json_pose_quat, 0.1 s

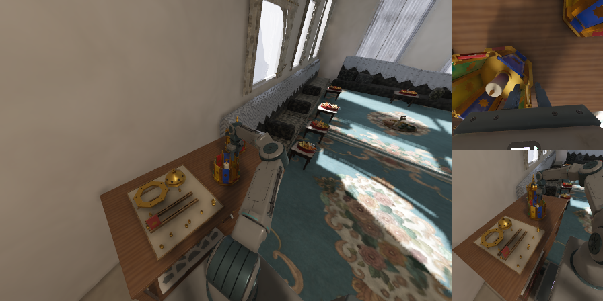R 515 -451 134, 0 0 -100, 0 -100 0, 30. Base. Camera -13 121 796, 58 -54 -61, -68 -74 1
{"arm": {"position": [0.515, -0.451, 0.134], "rotation": [0.000, 1.000, 0.000, -0.001], "gripper": 0.030}, "base": [0.000, 0.000, 0.000]}

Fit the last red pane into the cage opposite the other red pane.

{"arm": {"position": [0.515, -0.451, 0.155]}}
